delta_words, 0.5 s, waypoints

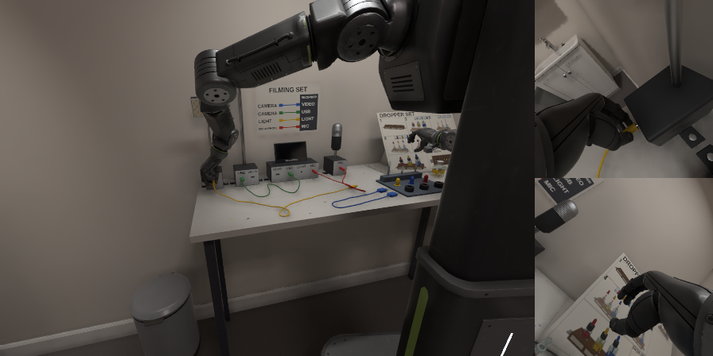R 586 198 894, 3 69 72, -13 -71 69, 30, tips 12 18 104, 20 61 105, 5 61 105, -8 33 56, -18 33 50. L -223 300 826, 14 98 16, 96 -17 22, 6, tips 11 -32 104, 20 -50 105, 4 -51 105, -9 -36 47, -18 -35 43. Base. Camera 1164, -1 33 94, 100 4 0

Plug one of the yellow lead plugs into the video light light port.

R right 0 tipaway 0t500500500i500500500m500500500r500500500l500500500 L left 1 down 1 away 6 ccw 1 close 6t505476489i497511495m501513494r500501500l500500500 B500500500
